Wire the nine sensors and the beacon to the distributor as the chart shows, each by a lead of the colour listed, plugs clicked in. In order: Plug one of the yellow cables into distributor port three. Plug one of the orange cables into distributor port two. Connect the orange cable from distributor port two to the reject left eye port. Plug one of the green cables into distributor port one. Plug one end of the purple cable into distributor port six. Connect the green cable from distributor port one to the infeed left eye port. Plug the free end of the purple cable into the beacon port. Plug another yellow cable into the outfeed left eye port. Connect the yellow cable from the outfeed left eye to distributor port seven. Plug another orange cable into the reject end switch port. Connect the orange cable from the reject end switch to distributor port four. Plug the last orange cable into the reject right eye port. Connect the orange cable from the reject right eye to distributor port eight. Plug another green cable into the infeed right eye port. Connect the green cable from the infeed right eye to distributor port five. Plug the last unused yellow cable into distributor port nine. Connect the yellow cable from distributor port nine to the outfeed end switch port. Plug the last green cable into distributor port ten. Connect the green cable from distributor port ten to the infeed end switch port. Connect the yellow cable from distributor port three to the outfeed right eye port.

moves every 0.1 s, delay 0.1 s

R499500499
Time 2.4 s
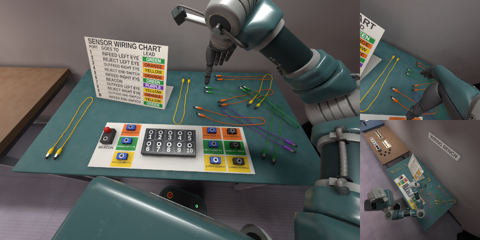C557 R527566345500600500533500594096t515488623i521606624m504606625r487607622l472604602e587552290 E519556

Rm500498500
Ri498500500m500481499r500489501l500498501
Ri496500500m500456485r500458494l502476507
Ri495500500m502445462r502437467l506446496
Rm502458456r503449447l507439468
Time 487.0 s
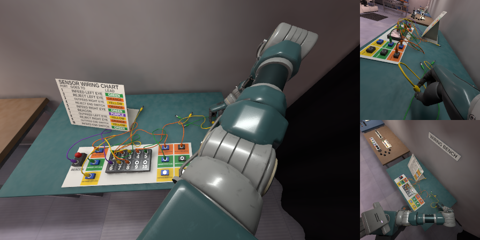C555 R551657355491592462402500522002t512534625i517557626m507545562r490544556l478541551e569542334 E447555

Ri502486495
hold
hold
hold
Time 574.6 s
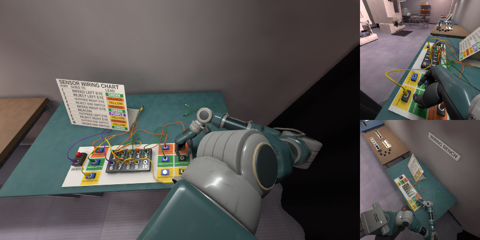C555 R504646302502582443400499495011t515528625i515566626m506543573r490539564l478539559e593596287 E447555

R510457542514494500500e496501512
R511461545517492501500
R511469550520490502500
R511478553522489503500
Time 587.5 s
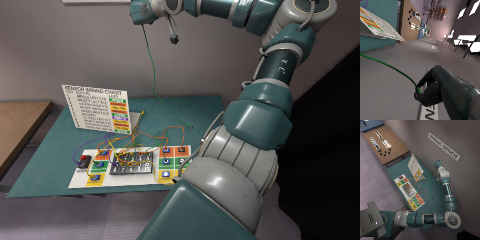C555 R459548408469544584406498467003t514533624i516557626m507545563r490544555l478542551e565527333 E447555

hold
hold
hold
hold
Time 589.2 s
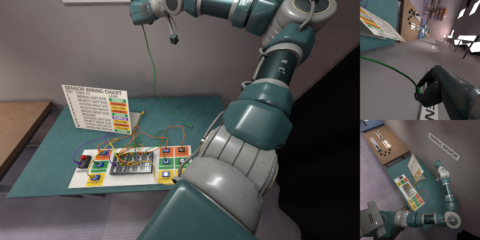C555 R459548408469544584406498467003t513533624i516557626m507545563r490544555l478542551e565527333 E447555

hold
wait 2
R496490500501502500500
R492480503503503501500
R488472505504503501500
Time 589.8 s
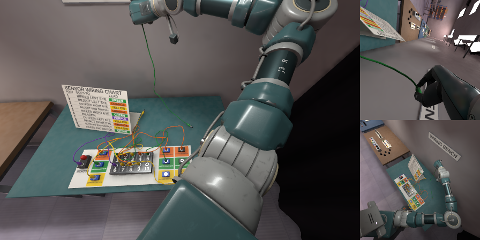C555 R458546409470544585405498468003t513533624i516557626m507545563r490544555l478542551e564525333 E447555

R486469507504504501500
R485467507504504501500
R485467506505504501500e478475496
R486468506505504501500e478476495
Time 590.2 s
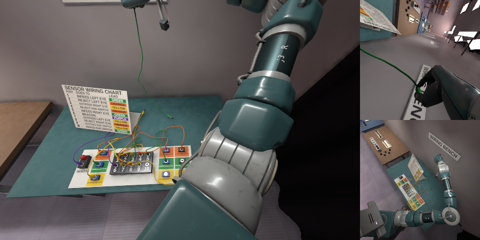C555 R453533413474539589404498473003t513533624i516557626m507545563r490544555l478542551e556514332 E447555

R487469506504504501500
R490474505503504501500
R493481503503503501500
R496489500
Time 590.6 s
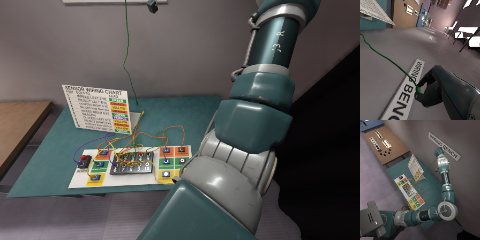C555 R447521417480533592402499479003t513533624i516557626m507545563r490544555l478542551e547504330 E447555

R499496498
hold
hold
hold
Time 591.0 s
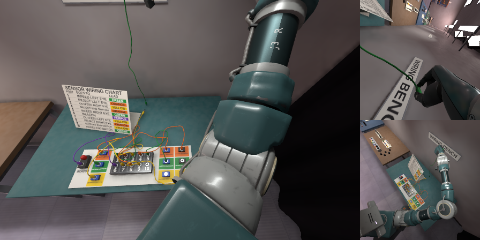C555 R446518418480532593402498480003t513533624i516557626m507545563r490544555l478542551e545503329 E447555

hold
R500500496
hold
hold
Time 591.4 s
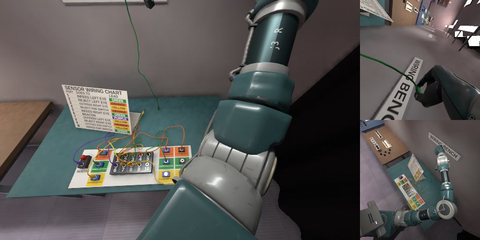C555 R446518418480531593402498480003t513533624i516557626m507545563r490544555l478542551e545503329 E447555

hold
hold
hold
hold
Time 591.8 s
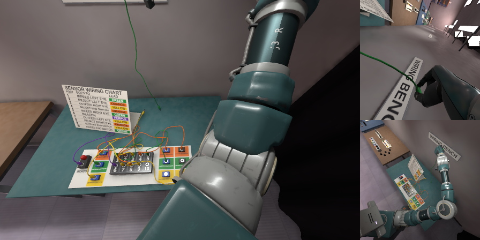C555 R446518418480531593402498480003t513533624i516557626m507545563r490544555l478542551e545503329 E447555

hold
hold
hold
hold
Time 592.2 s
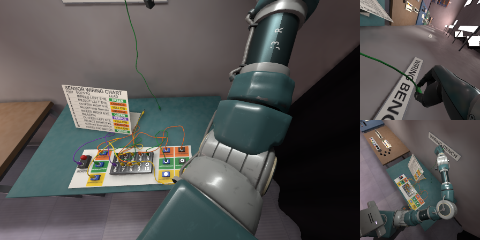C555 R446518418480531593402498480003t513533624i516557626m507545563r490544555l478542551e545503329 E447555

hold
hold
hold
hold
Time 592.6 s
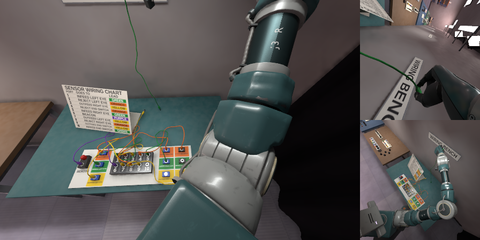C555 R446518418480531593402498480003t513533624i516557626m507545563r490544555l478542551e545503329 E447555

hold
hold
hold
hold
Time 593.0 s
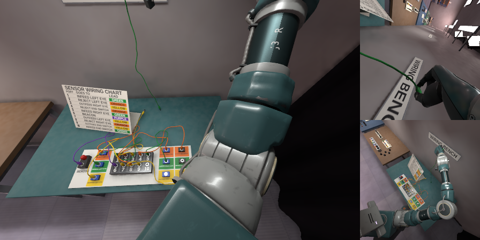C555 R446518418480531593402498480003t513533624i516557626m507545563r490544555l478542551e545503329 E447555

hold
hold
hold
hold
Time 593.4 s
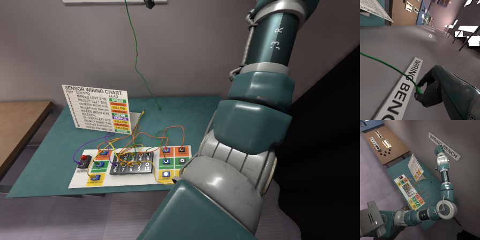C555 R446518418480531593402498480003t513533624i516557626m507545563r490544555l478542551e545503329 E447555

R506507489498497499500
R512517481496494499500
R521525474494491499500
R526532468492489498500t503517495i503483494
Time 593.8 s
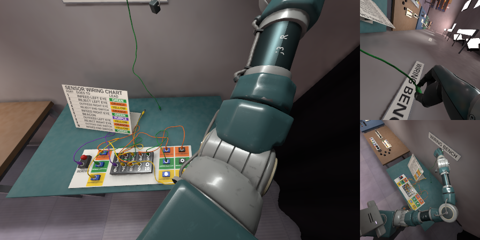C555 R450523413475536590403498474003t513533624i516557626m507545563r490544555l478542551e551507330 E447555

R527536463490488498500t504519494i504481492
R526537462490488497500t504522493i504478491
R520533466492490497500t504524491i503475489e525558503
R515527472493492497500t505526489i501474487e511560506
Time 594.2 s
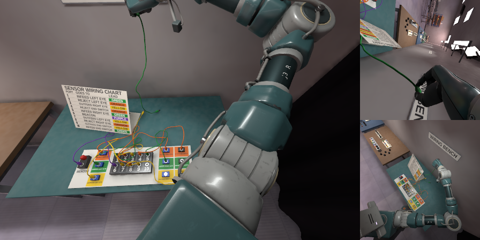C555 R460539398462548579409497458002t512534624i518556626m507545563r490544555l478542551e567531333 E447555

R512525474494494497500t507527489i504472487e498576510
R511532472492498496500e487590508
R511541468490505496500
R504544469490513496500
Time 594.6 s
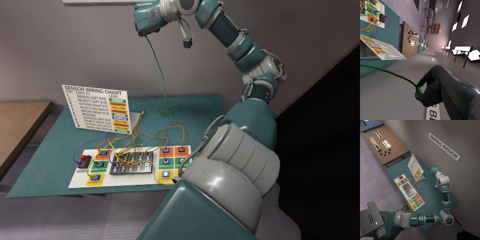C555 R465553385459557571412495453001t512534624i517556626m507545563r490544555l478542551e568562335 E447555

R496542474491519497500
R490535480493521498500
R487531485493521499500
R486529489493520500500e497483507
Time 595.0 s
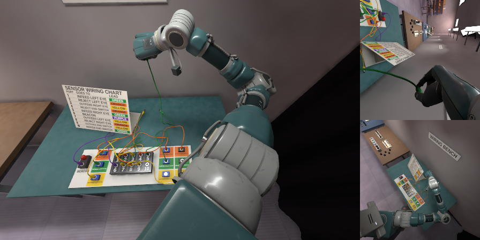C555 R464571376481567572402494479001t512534624i517556626m507545563r490544555l478542551e567575334 E447555

R487529491494520500500e485503509
R485532491493521501500e467529510
R480538490491523502500t508525490i504475488e456546507
R479542489491525503500t508522492i504477490
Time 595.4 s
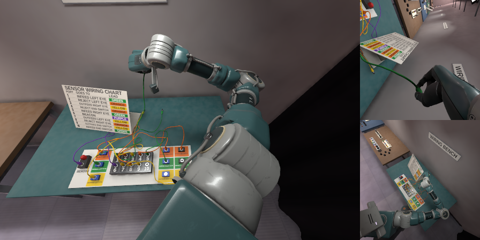C555 R458585373503574567401493512001t512534624i517556626m507545563r490544555l478542551e559576338 E447555

R479543488491526505500t508525490i504475488
R481543487492526507500t507527489i505473487
R484542486493526509500
R487540484494525511500
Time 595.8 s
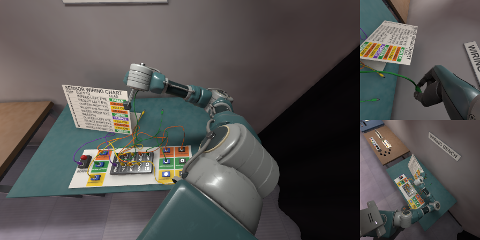C555 R451604368519583552414488549002t515533624i516556626m507545563r490544555l478542551e540596336 E447555

R489536480495523514500
R493533475496522516500
R496530470497521517500t504525490i504476489
R498528467498521518500t504526489i504474488
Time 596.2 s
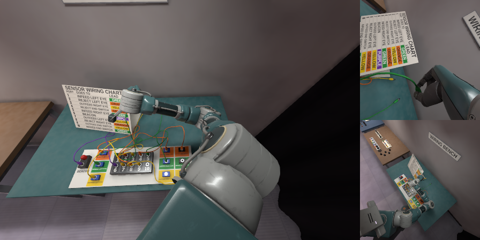C555 R446620358515591539440477577002t515533624i516556626m507545563r490544555l478542551e531611327 E447555

R500527465500521518500t504525490i504476489
R500527464502521518500t504521492i503479491e497527465
R501527464503522517500t504524491i503476489e495525464
R502527463502522517500t505526489i505474487e494527453
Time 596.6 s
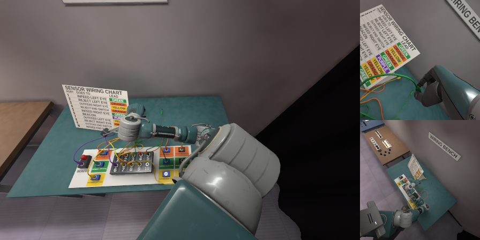C555 R445631343501593537476464590002t514533624i516557626m507545563r490544555l478542551e528624312 E447555

R503527461500521518500t505527489i505472487e497530434
R509526460497517520500i505473487e510524431
R515524459494511522500
R520519462491504524500t504524490i504476489
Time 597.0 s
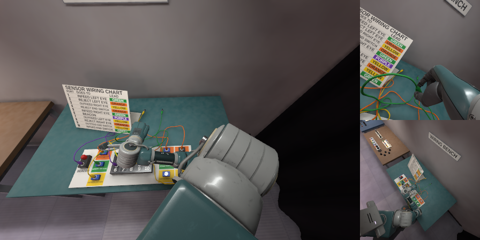C555 R448643327484592536512465593002t514534624i516557626m507545563r490544555l478542551e529636287 E447555

R523515465489498525500t503516495i503483494m500501499
R524514466489495524500t503513496i502486495
R523514466491494524500e568474487
R519516469493494522500e561470493
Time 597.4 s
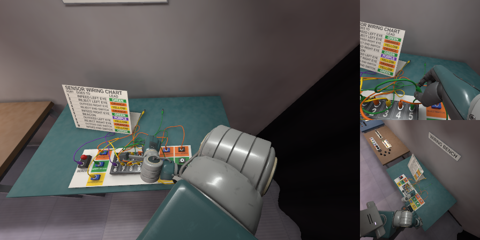C555 R456650311451584521519487597003t514533624i516557626m507546562r490544555l478542551e552633273 E447555

R515519474494495519500m500499501e548472493
R510522482496496516500e533478495
R505523491498497512500e521485499
R502517497499497508500
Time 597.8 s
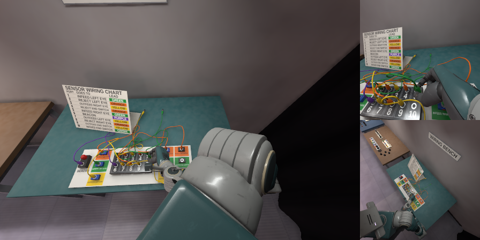C555 R461658301429569511514498599003t515533624i516557626m507545563r490544555l478542551e573622269 E447555

R500508499
hold
hold
hold
hold
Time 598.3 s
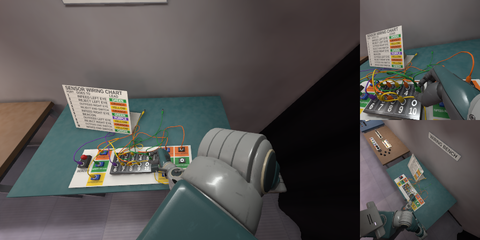C555 R461661301425566509512500599003t515533624i516557626m507545563r490544555l478542551e576620269 E447555

R499500500t501513496
R499500502
hold
R499500501
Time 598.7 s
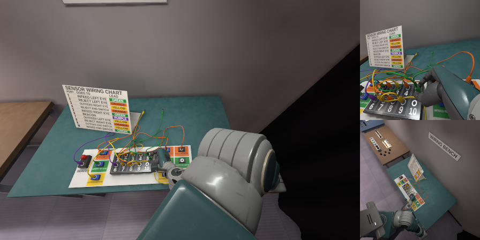C555 R461661301425566509512500599003t514533624i516557626m507545563r490544555l478542551e575620270 E447555

hold
hold
R498501498
R492502496
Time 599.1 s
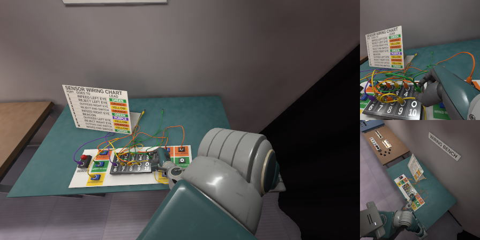C555 R461661302425566509512500599003t514533624i516557626m507545563r490544555l478542551e575620270 E447555

R486503494
R484504494
R484505494
R488508495
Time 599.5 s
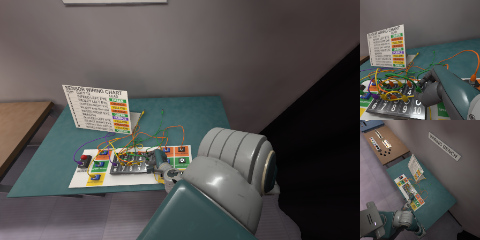C555 R456662300425566509512500599003t514533624i516557626m507545563r490544555l478542551e571623268 E447555

R493512496
R497512498
R499510499e498501503
hold
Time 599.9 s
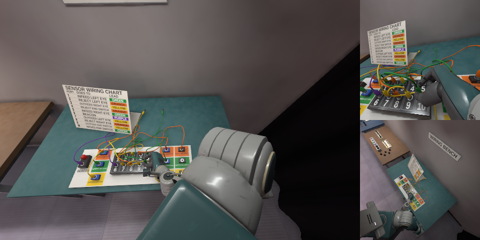C555 R453667298425566509512500599003t514533624i516557626m507545563r490544555l478542551e568626266 E447555

hold
R499500499499500500500
hold
hold
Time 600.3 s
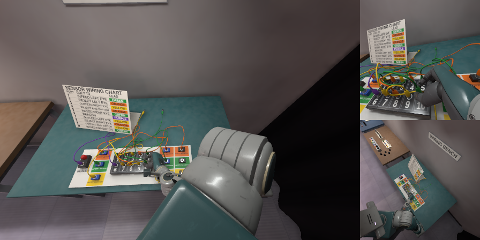C555 R453668298425566509512500599003t514533624i516557626m507545563r490544555l478542551e567626267 E447555

R499501499
R499502499
R499503498
R499503499
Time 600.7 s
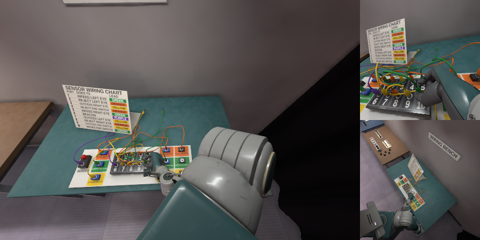C555 R453669298425566509512500599003t514533624i516557626m507545563r490544555l478542551e567626267 E447555

R500504499
R500505499
R500504499
Rt501513496
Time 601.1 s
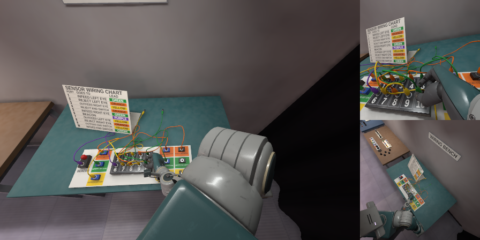C555 R453671298425566509512501599003t514533624i516557626m507545563r490544555l478542551e567626266 E447555

Rt501516495i503483494
Rt501519494i504480492
R500502499t502523492i505476490
Rt502521493i502479491
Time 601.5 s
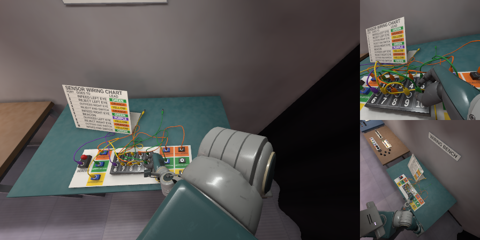C555 R453671298425566509512501599002t514533624i520556627m507545563r490544555l478542551e567626266 E447555

R499502501t501522492i500477490
Rt504525490i505475488
Rt504528489i505473487
hold
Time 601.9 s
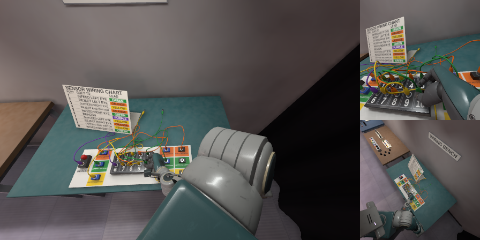C555 R453671298425565509512501599002t513533624i516556626m507545563r490544555l478542551e567626266 E447555

Rt504527489
hold
R500503500
R500504500
R500505500
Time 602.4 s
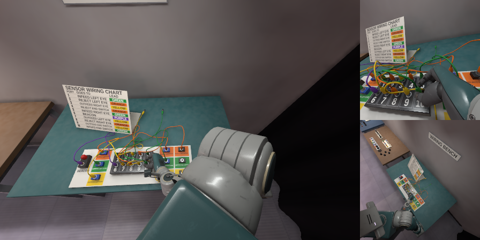C555 R453671298425565509512501599002t514533624i517556626m507545563r490544555l478542551e567626266 E447555

R499506500
hold
hold
R501505499t503531486i505470484
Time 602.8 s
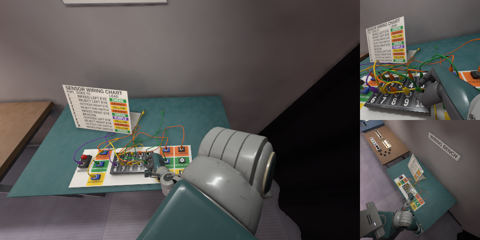C555 R453672298425565509512500599002t514534624i517556626m507545563r490544555l478542551e566626266 E447555

R502505499t503533485i505468483
R501506499t504533484i506467482
R501508499
R500510499
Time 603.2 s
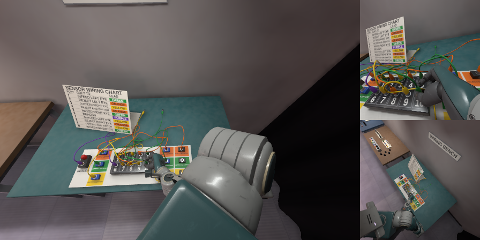C555 R453672298424565509512500599001t514534624i517556626m507545563r490544555l478542551e567626266 E447555

R500511499
R500510498
R500511498
R500513498t504532486i506466481
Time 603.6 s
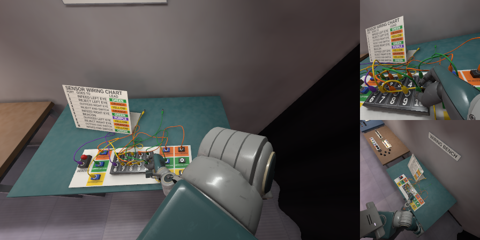C555 R453673298424564509512500599001t515534624i516556626m507545563r490544555l478542551e566626266 E447555

R500514498
hold
hold
R499512498
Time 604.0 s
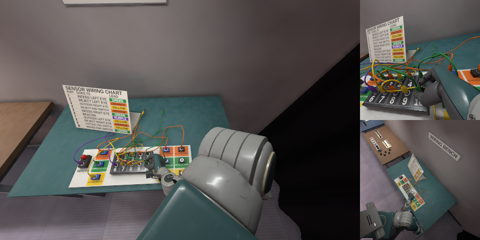C555 R453674299424564509512500599001t517534624i517556626m507545563r490544555l478542551e566626266 E447555

hold
R499511498
R499508498
R500504499
R500500499e501500503
R500497499e501500504
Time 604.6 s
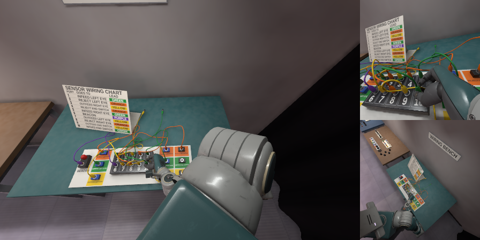C555 R453673298424565509512500599001t516534624i517556626m507545563r490544555l478542551e567626265 E447555

R500497499e501499502
R500497499
Rt505533485i506466481
hold
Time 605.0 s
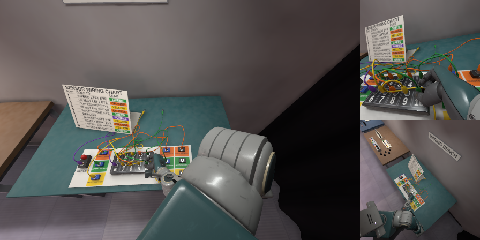C555 R454673298425566509512501599001t514534624i517556626m507545563r490544555l478542551e567626266 E447555

hold
R500500499
R500501499t505526490i505474488
Rt501509498i501491497
R500499499t500499500i500501500
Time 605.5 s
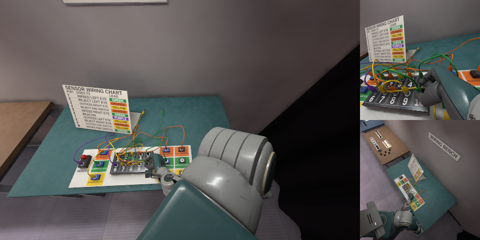C555 R453673298425565509512501599002t514534624i516556626m507545563r490544555l478542551e567626266 E447555

Rt500499500
Rt500498500i500501500
Rt500498500i500501500
Rt501495499i500506499m500500502r500499501l500499501
Rt501495500i499509499m500500504r500497503l501498505
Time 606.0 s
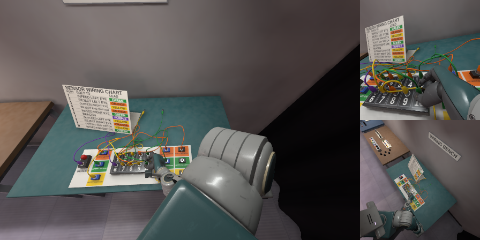C555 R453673298425566509512501599006t514531624i516559627m507545563r490544555l478542551e567626266 E447555

Rt501497500i499507499m500499504r500499505l500499503
Rt500501501i499503500m500499507r500497505l501498505
R503496499m500500504r500499507l500500503
R510487498500498500500i500499500m499501504r500499505
